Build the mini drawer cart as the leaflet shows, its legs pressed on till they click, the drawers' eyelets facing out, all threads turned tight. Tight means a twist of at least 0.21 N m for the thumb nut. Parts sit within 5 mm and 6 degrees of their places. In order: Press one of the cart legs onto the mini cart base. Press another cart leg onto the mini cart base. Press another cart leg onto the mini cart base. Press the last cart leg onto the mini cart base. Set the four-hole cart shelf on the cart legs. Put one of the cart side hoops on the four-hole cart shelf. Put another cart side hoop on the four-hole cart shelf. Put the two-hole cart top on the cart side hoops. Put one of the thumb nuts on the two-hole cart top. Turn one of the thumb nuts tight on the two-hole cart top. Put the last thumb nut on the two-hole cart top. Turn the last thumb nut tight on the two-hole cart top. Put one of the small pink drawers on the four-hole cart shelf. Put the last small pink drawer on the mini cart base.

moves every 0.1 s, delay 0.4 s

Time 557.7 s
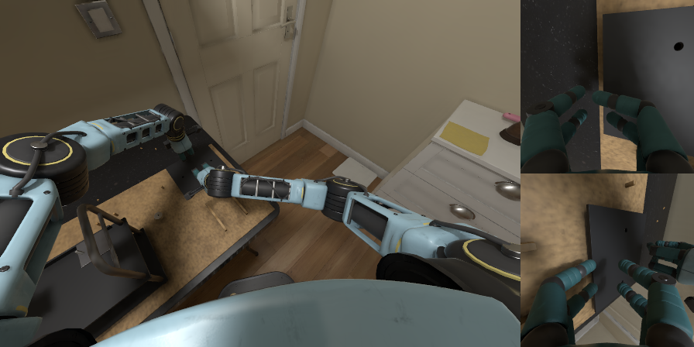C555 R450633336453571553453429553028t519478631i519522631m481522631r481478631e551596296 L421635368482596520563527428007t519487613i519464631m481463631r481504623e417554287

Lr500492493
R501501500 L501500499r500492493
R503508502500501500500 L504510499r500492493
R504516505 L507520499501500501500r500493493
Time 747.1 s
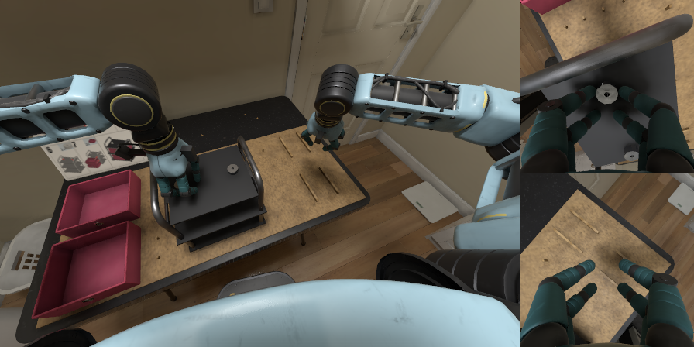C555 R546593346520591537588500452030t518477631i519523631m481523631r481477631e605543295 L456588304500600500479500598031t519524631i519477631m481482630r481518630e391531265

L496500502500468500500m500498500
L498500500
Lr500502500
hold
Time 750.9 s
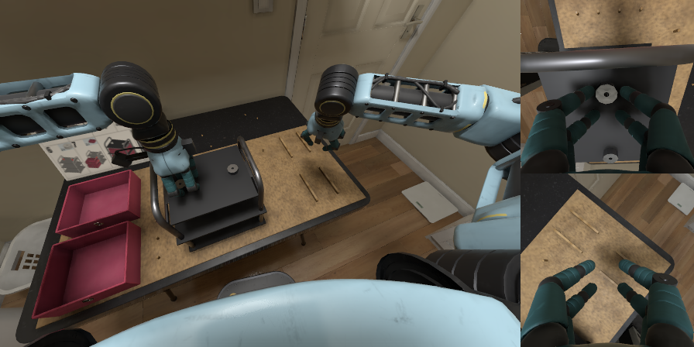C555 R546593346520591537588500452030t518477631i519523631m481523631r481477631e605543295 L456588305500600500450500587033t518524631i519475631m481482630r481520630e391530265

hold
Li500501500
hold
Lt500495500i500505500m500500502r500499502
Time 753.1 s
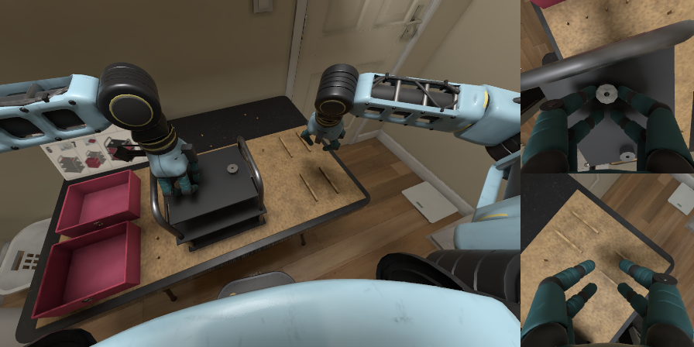C555 R546593346520591537588500452030t518477631i519523631m481523631r481477631e605543295 L456588303500600500509500600023t519519631i519480631m481487630r481513630e390532264

L500500499t500497499i500503499m500499500r500501500
Lt500498500i500502500
L500500499500498500500t500499500
L500500500500490500500i500501500m500501500r500499500
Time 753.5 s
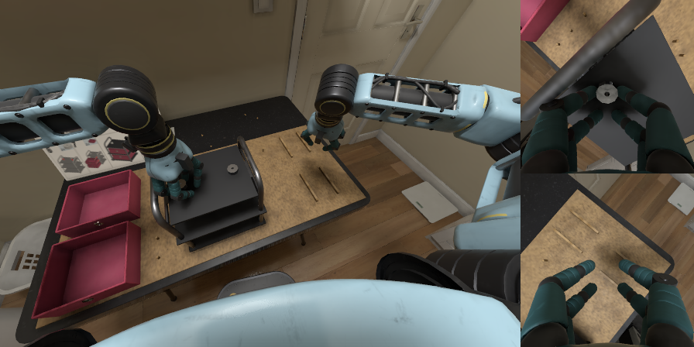C555 R546593346520591537588500452030t518477631i519523631m481523631r481477631e605543295 L456588301500600500533500594022t519519631i519480631m481487630r481513630e389533264

L501500501500479500500t500501500i500499500m500500499r500500499
L501500505500460500500t500503500i500497500m500498500r500502500e503495502
L500500508500443500500t500505500i500495500m500495500r500505500e504493502
L498500510500430500500t500506500i500495500m500491501r500508501e503492501
L496500510500425500500t500506500i500498500m500491502r500508502e503491500
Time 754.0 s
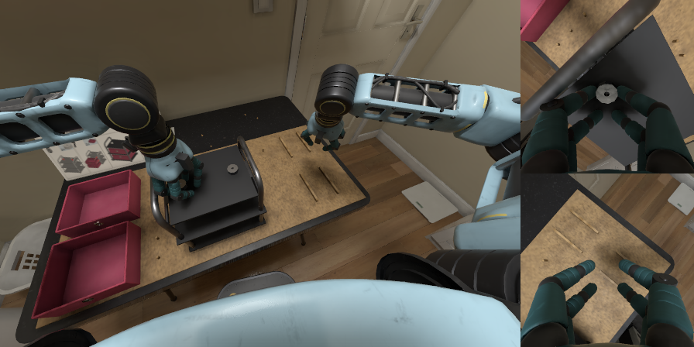C555 R546593346520591537588500452030t518477631i519523631m481523631r481477631e605543295 L456588302500600500528500596023t519519631i519479631m481487630r481514630e390532264

L493500509500423500500m500493501r500507501
L492500508500426500500i500501500
L493500505500446500500
L496500502500468500500t500500499
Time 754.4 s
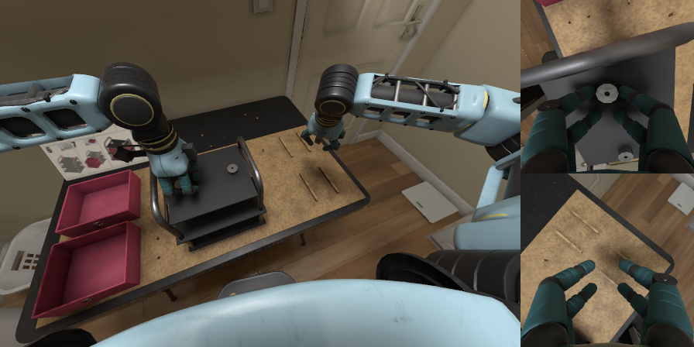C555 R546593346520591537588500452030t518477631i519523631m481523631r481477631e605543295 L456588304500600500469500595033t519524631i519475631m481482630r481519630e391530265

Li500501500
Lt500496499i500506498m500505499r500494499
Lt500492499i500513497m500512497r500488497
Lt500487497i500520494m500519494r500480494
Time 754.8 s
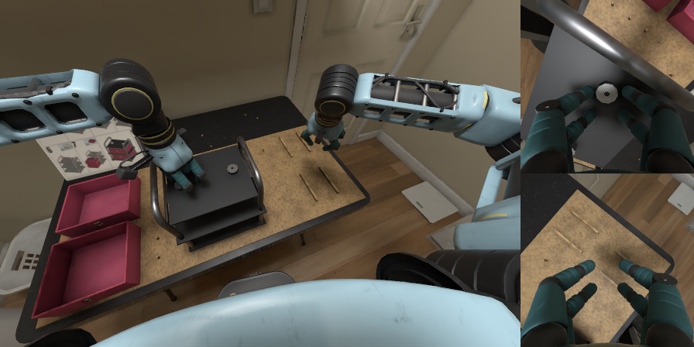C555 R546593346520591537588500452030t518477631i519523631m481523631r481477631e605543295 L454588307500600500414500551035t519527631i519475631m481476631r481524631e391529264

Lt500497501i500498501m500503501r500498501
Lt500503501m500499502r500500502
Lt500498500i500506499m500499502r500501502
Lt500485494i500525490m500519491r500481491
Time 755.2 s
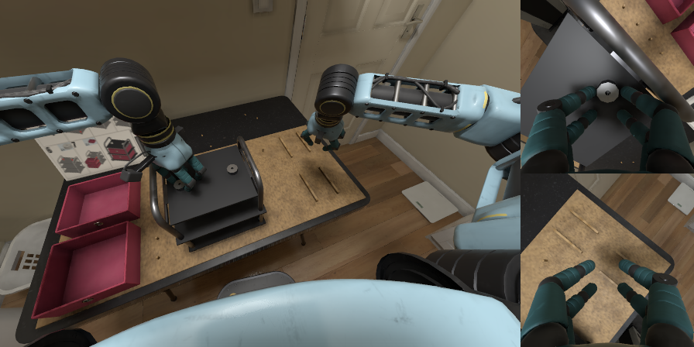C555 R546593346520591537588500452030t518477631i519523631m481523631r481477631e605543295 L454588307500600500411500545024t519522630i519481630m481482629r481518629e391529264

Lt500478491i500534483m500529484r500471484
Lt500483494i500528487m500521489r500479489
L499499499501502500500t500482493i500529485m500517490r500483490
L500499498501508500500t500481492i500531483m500519488r500481488
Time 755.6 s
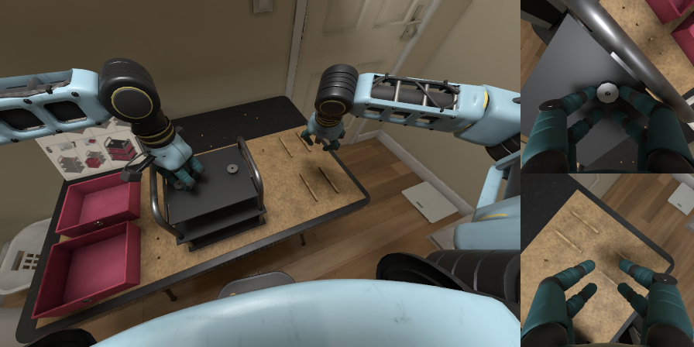C555 R546593346520591537588500452030t518477631i519523631m481523631r481477631e605543295 L454588307500600500410500545024t519521630i519481631m481487630r481513630e391529264

L502499498501516500500t500479491i500533481m500521486r500479486
L502499497500523500500t500477489i500537477m500524483r500476483e501499501
L503500496500526500500t500474487i500540473m500528479r500472479
L503499496500527500500t500473486i500541472
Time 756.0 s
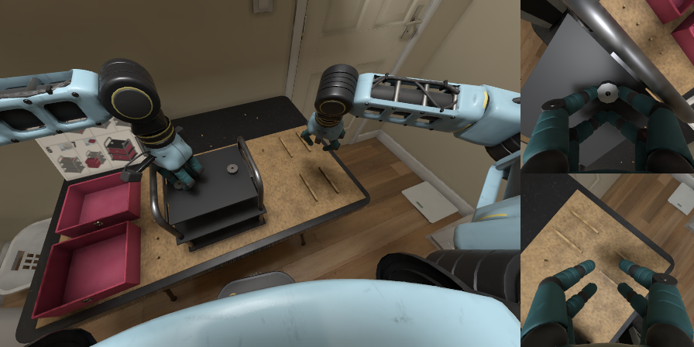C555 R546593346520591537588500452030t518477631i519523631m481523631r481477631e605543295 L454588307500600500411500545020t519519630i519483630m481495627r481505627e391529264

L503499496500527500500
L502499496500527500500
L502499496500526500500
L501499496500519500500
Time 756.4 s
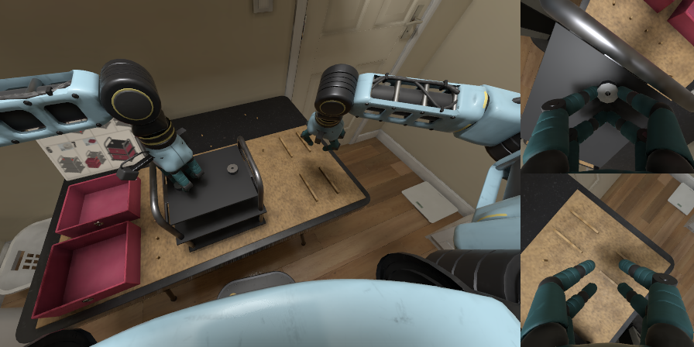C555 R546593346520591537588500452030t518477631i519523631m481523631r481477631e605543295 L455588306500600500424500565019t519518629i519483630m481495626r481505626e391529264

hold
hold
hold
hold
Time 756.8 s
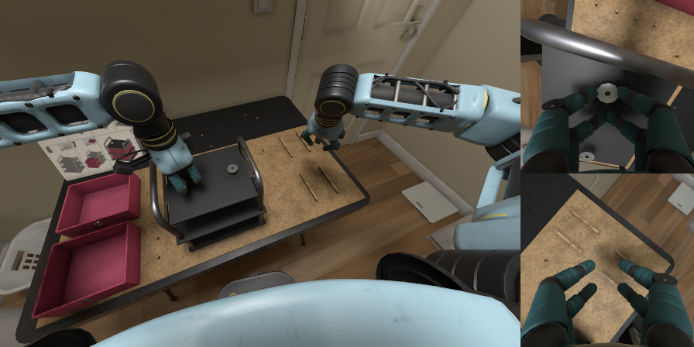C555 R546593346520591537588500452030t518477631i519523631m481523631r481477631e605543295 L456588305500600500445500584019t519518629i519483630m481495626r481505626e391530265

hold
L500499496501517500500
L501499494501535500500e500501500
L501499491501550500500e499502499
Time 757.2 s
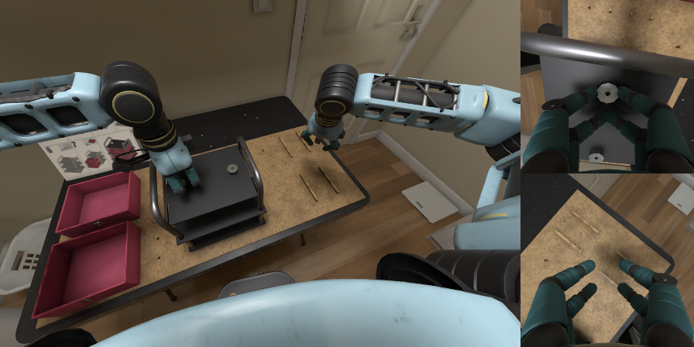C555 R546593346520591537588500452030t518477631i519523631m481523631r481477631e605543295 L456588305500600500450500587019t519518629i519483630m481495626r481505626e391531265

L501499491500553501500
L500499493500540501500
hold
hold
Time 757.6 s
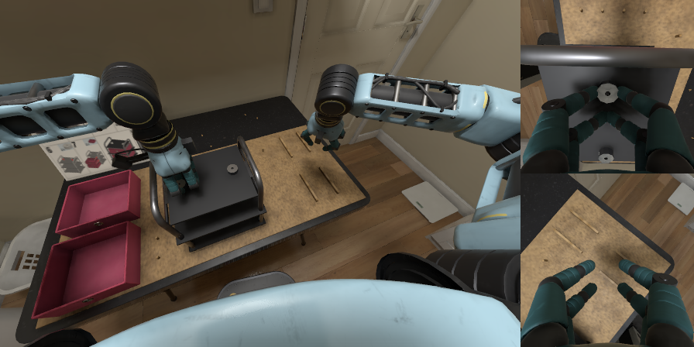C555 R546593346520591537588500452030t518477631i519523631m481523631r481477631e605543295 L456588304501600500476500597019t519518629i519483630m481495626r481505626e390531264

hold
hold
hold
L499499501501491500500t500480491i500533481m500522485r500478485
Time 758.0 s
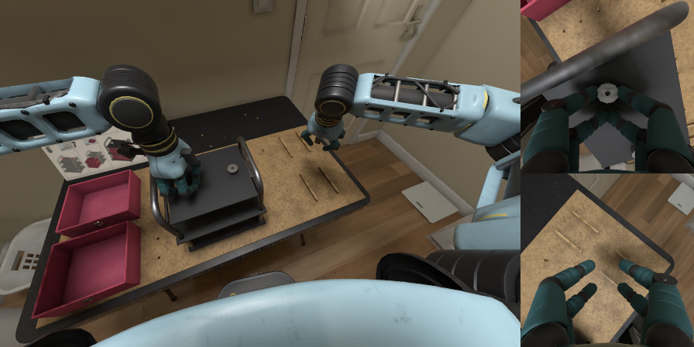C555 R546593346520591537588500452030t518477631i519523631m481523631r481477631e605543295 L457588302500600500510500600019t519518629i519483630m481495626r481505626e390532265

L499499503501479500500t500493498i500512496m500508496r500492496
L498499506500459500500t500501500i500499500m500499500r500501500e501495500
L497499508500446500500t500503500i500497500m500497500r500503500e503493501
L497499507500454500500t500505500i500496500m500496500r500504500
L499499503500471500500
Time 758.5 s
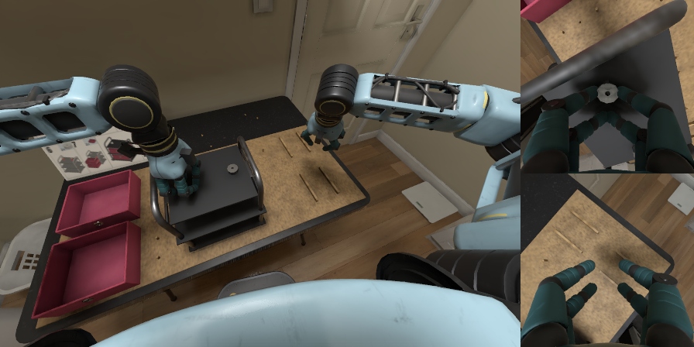C555 R546593346520591537588500452030t518477631i519523631m481523631r481477631e605543295 L457588303500600500506500600020t519518629i519483630m481495626r481505626e390532265

L500499501t500501500
Lt500498500i500499500
L500500499
Lt500498500
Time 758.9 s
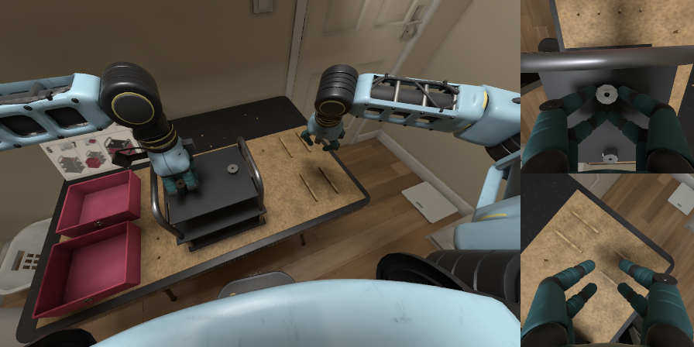C555 R546594346520591537588500452030t518477631i519523631m481523631r481477631e605543295 L456588305500600500459500591028t519522630i519478631m481492627r481508627e391530265

Lt500500501m500492502r500508502
L500500499500499500500t500502501i500499500m500489503r500511503
L499500499500497500500
L499500499500496500500m500492502r500508502
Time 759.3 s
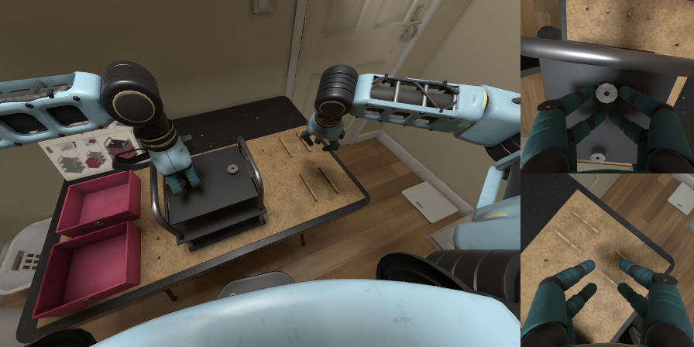C555 R546594346520591537588500452030t518477631i519523631m481523631r481477631e605543295 L456588305500600500453500588028t519521630i519477631m481490627r481510627e391530265

L499499500501495500500t500502500i500499500m500495501r500505501
L500499500501495500500m500496501r500504501
L500499500500495500500
L500500499500496500500m500498501r500502501
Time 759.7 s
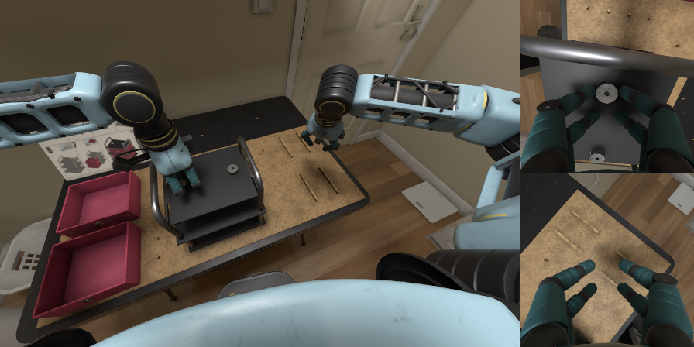C555 R546594346520591537588500452030t518477631i519523631m481523631r481477631e605543295 L456589305500600500451500587030t519523631i519476631m481480630r481520630e391530265

L499500499500496500500
hold
hold
hold
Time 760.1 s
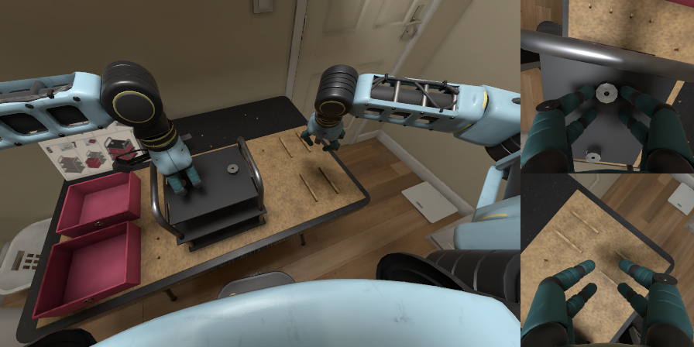C555 R546594346520591537588500452030t518477631i519523631m481523631r481477631e605543295 L456588306500600500446500584032t519524631i519476631m481477631r481523631e391530265

hold
Lt500490500i500510500m500510500r500490500
Lt500494499i500511498m500511497r500489497
Lt500483494i500527489m500527489r500473489
Lt500475487i500539476m500537477r500463477
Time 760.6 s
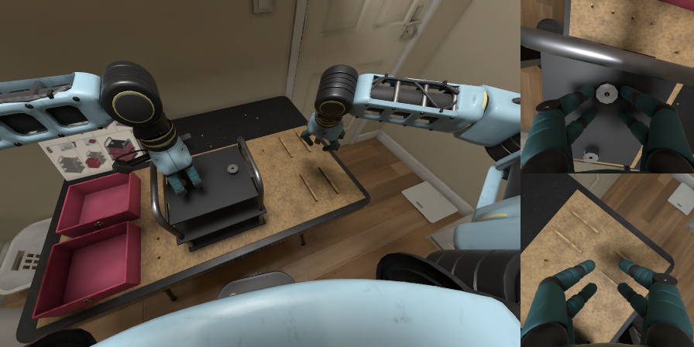C555 R546594346520591537588500452030t518477631i519523631m481523631r481477631e605543295 L456588306500600500444500583033t519525631i519476631m481476631r481524631e391530265

L501499498500509500500t500473485i500542472m500534476r500466476
L502499496500526500500t500472486i500543472m500527481r500473481
L503499493500542500500e499503500
L503499492500552500500e497504499
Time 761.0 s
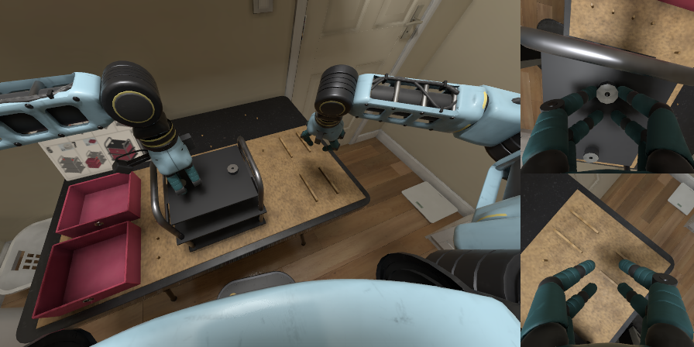C555 R546594346520591537588500452030t518477631i519523631m481523631r481477631e605543295 L456589305500600500444500583021t519518630i519481630m481495625r481505625e391530265

L503499492501547500500m500527481e498503499
L502499494501532500500
hold
hold
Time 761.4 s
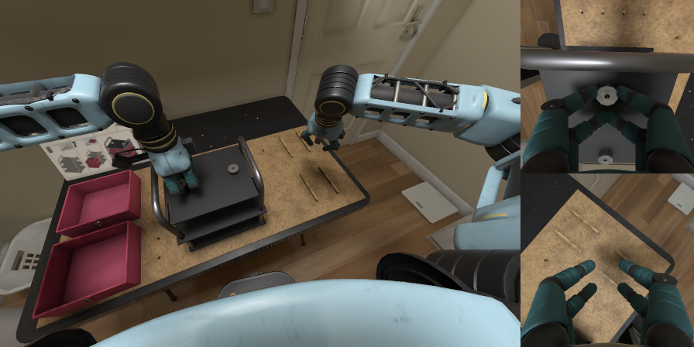C555 R546593346520591537588500452030t518477631i519523631m481523631r481477631e605543295 L456588304500600500476500597019t519517629i519482630m481495625r481505625e391531265

L502499499500503500500
hold
hold
hold
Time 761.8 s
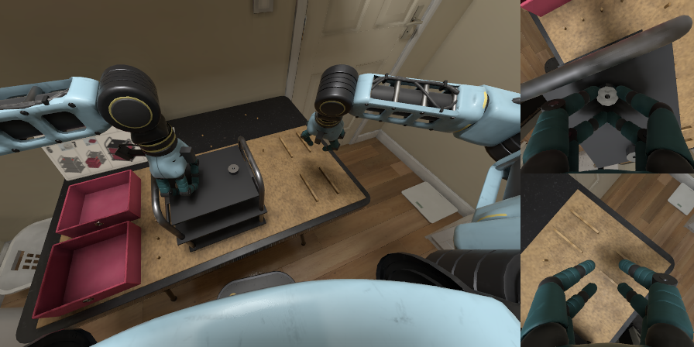C555 R546594346520591537588500452030t518477631i519523631m481523631r481477631e605543295 L456589303500600500502500600019t520518629i519483630m481495626r481505626e390532264

L502499497501512500500
L501499495501522500500
L501499495501522500500
L502499496500515500500
hold
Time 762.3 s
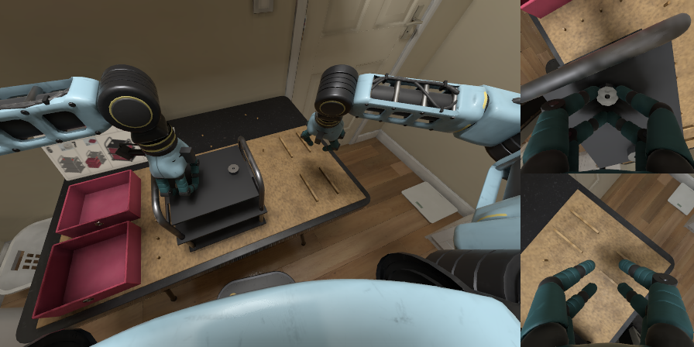C555 R546594346520591537588500452030t518477631i519523631m481523631r481477631e605543295 L456589303500600500503500600019t520517629i519483630m481495626r481505626e390532264

hold
hold
hold
L503499500501492500500t499485494i501523489m500515491r500485491
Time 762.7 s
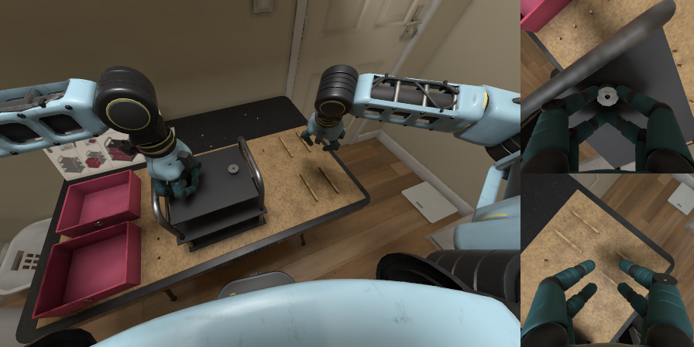C555 R546594346520591537588500452030t518477631i519523631m481523631r481477631e605543295 L456589302500600500523500597018t520518629i519483630m481495626r481505626e390533264

L503498502501480500500t499500500i500499500m500501500r500501500
L503498504500464500500t500502500i500498500m500498500r500502500e504494502
L502499506500452500500t500504500i500496500m500496500r500504500e505492502
L500499508500443500500e505492502
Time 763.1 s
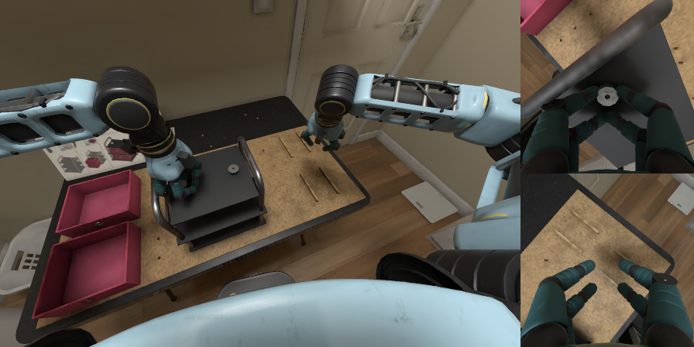C555 R546594346520591537588500452030t518477631i519523631m481523631r481477631e606543295 L456589302500600500522500598019t520518629i519483630m481495626r481505626e390533264

L498499508500442500500e503493501
L497500506500457500500i500499500m500493501r500506501
L498500503500475500500t500500501i500498500m500489503r500510503
Lt499501501i500498501m500488504r500512504
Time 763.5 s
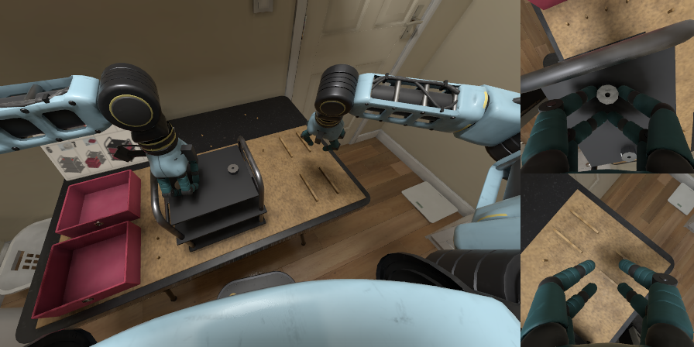C555 R546593346520591537588500452030t518477631i519523631m481523631r481477631e605543295 L456588304500600500478500598027t520522630i519479630m481492626r481509626e391531265

Lm500490504r500510504
Lt499502501i500498501m500493503
Lr500504501
Lt500495501i500505500m500504501r500496501
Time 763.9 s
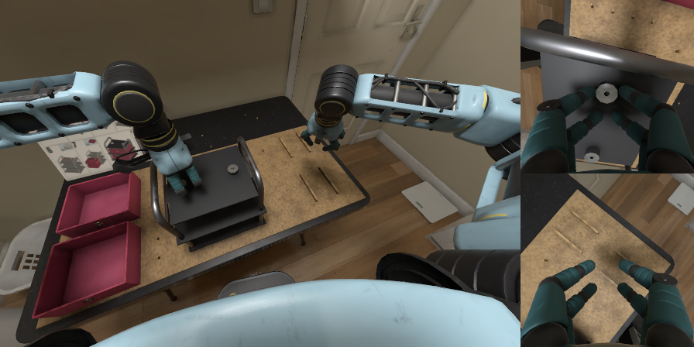C555 R546594346520591537588500452030t518477631i519523631m481523631r481477631e605543295 L456588306500600500444500583029t520523630i519477630m481483628r481517628e391530265

Lt500490500m500505500r500496500
Lt500495500
Lt500499500i500501500m500506500r500495500
Lr500495500
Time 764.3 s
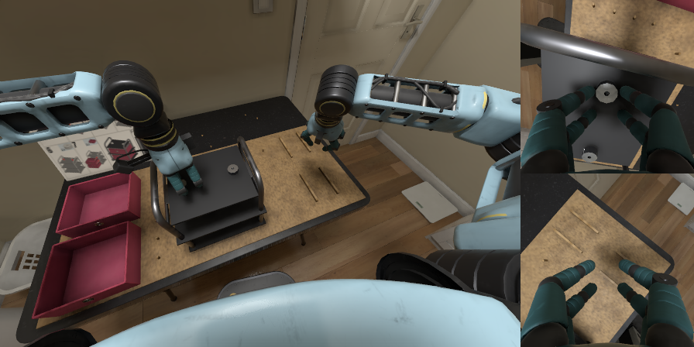C555 R546594346520591537588500452030t518477631i519523631m481523631r481477631e605543295 L456588306500600500443500582031t519523631i519476631m481477631r481522631e391530265

Lt500498500m500502500r500498500
Lt500487495i500519493m500516493r500485493
Lt500476488i500535482m500531481r500470482
L500500498500503500500t500469482i500544471m500539471r500462472
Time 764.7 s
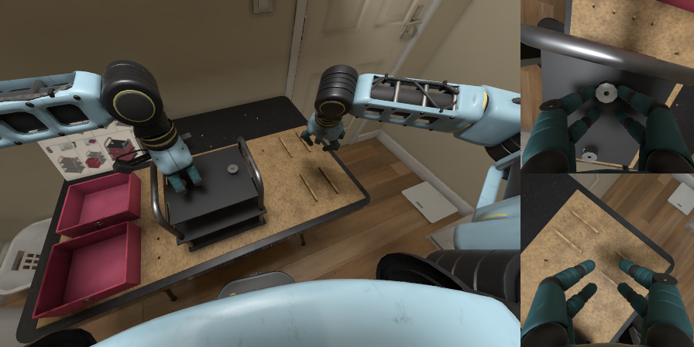C555 R546594346520591537588500452030t518477631i519523631m481523631r481477631e605543295 L456588306500600500443500582025t519519632i519478632m481484631r481517631e391530265

L501499496500517500500m500529478r500471479
L502499493501534500500i500544471
L503499491501547500500t500471484
L502499490501551500500r500472479e498504499
